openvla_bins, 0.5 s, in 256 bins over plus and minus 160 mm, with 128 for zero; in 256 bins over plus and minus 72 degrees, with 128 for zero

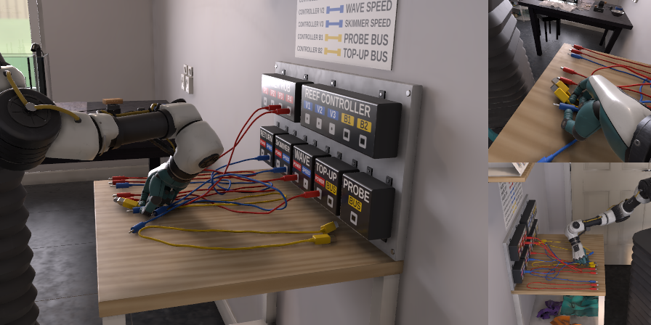R -216 107 1039, -48 87 10, -27 -25 93, 5, tips 17 33 107, 19 59 107, 7 45 62, -10 43 56, -22 42 51. Base. Camera 373, 1 -97 -26

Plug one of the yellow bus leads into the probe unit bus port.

128 128 128 128 128 128 0 128 128 128 128 128 128 128 128 128 128 128 128 128 128 128 128 128 128
